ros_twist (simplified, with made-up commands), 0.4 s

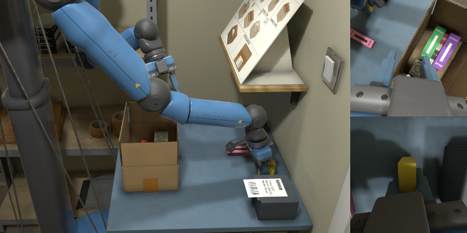R 640 -135 28, 24 0 -97, 19 -98 4, 26. L 337 -18 255, 33 -44 -84, -93 -32 -19, 47. Base. Camera 311 -1073 834, 4 85 -53, 100 -4 1

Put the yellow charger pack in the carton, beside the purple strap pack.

right_twist: {linear: {x: -0.082, y: 0.019, z: 0.011}, angular: {x: -0.55, y: -0.05, z: -0.23}}
right_gripper: {position: 0.000}
left_twist: {linear: {x: 0.116, y: 0.269, z: 0.000}, angular: {x: -0.15, y: 0.21, z: 1.11}}
left_gripper: {position: 0.047}
cmd_vel: {linear: {x: 0.000, y: 0.000}, angular: {z: 0.000}}
